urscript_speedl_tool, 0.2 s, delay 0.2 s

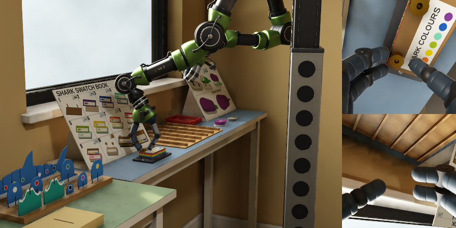R 63 269 2329, -52 85 -5, 21 7 -98, 27, tips 0 -22 129, 12 21 130, -12 22 130. L -95 460 1901, -1 100 -1, 98 1 -22, 23, tips 0 21 145, 12 -20 147, -12 -19 146. Base. Camera 1270, 0 18 98, 100 0 0

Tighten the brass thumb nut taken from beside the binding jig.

speedl(in_tool([0.000, 0.000, 0.000, 0.00, 0.00, 0.00]), a=5) # right
rq_move(200) # right
set_thumb([0.000, 0.000, 0.000]) # right
set_index([0.000, 0.000, 0.000]) # right
set_middle([0.000, 0.000, 0.000]) # right
speedl(in_tool([0.005, -0.001, 0.001, 0.01, 0.01, -2.06]), a=5) # left
rq_move(208) # left
set_thumb([0.000, 0.000, 0.000]) # left
set_index([0.000, 0.000, 0.000]) # left
set_middle([0.000, 0.000, 0.000]) # left
set_base([0.000, 0.000, 0.00])
